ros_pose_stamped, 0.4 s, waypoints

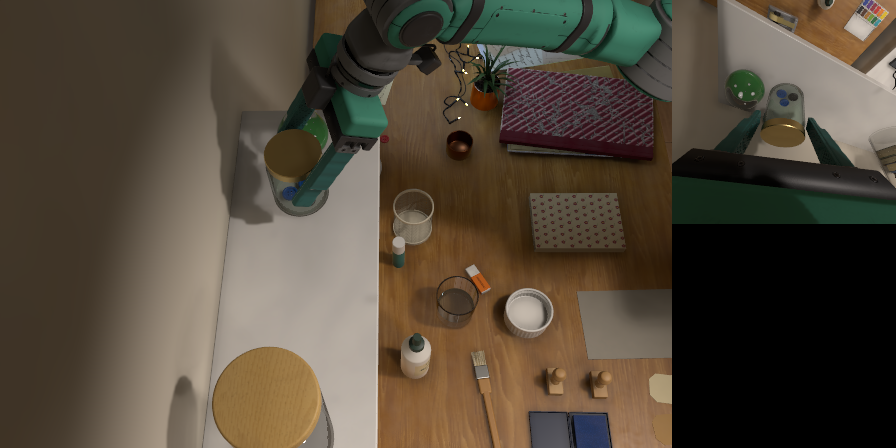R 914 40 70, 50 15 -86, -29 96 0, 85. Camera 793 525 827, 8 -47 -88, -100 -4 -7
pose: {position: {x: 0.9136, y: 0.0403, z: 0.0699}, orientation: {x: -0.141, y: 0.953, z: 0.039, w: 0.265}}
gripper: {position: 0.0854}

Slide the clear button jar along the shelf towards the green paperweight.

pose: {position: {x: 0.8467, y: 0.0203, z: 0.1362}, orientation: {x: -0.141, y: 0.953, z: 0.040, w: 0.265}}
